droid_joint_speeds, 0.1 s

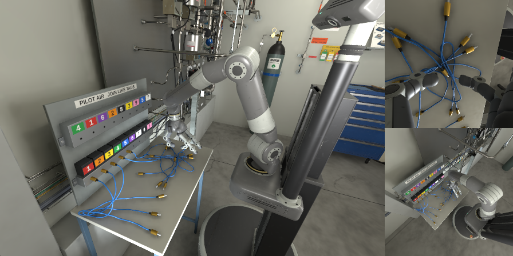R joints -43 23 -49 113 -140 -72 5, 495 22 810, -14 2 -99, -99 2 14, 38, tips 0 -32 158, 30 124 157, 0 29 160, -30 125 156. Torso joints 561. Camera 97 750 1353, 36 -82 -45, -90 -43 6

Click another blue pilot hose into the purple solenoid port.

[0.26, 0.10, 0.27, -0.11, 0.07, -0.07, -0.92, 0.75, 0.000, 0.000, 0.000, 0.000, 0.000, 0.000, 0.000, 0.000, 0.000, 0.000, 0.000, 0.000, 0.000]
